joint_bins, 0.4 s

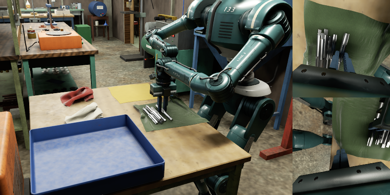R joints 49 51 -85 135 54 -79 -27, 259 -126 47, -1 17 -99, 94 34 5, 2. L joints 50 9 -79 95 50 -95 -13, 358 -33 19, 0 -1 -100, -100 5 0, 15. Torso joints 434. Base. Camera 873 958 518, -37 -85 -37, -92 40 2

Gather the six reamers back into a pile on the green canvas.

128 128 128 128 128 128 128 0 131 128 131 129 131 124 128 26 128 128 128 128
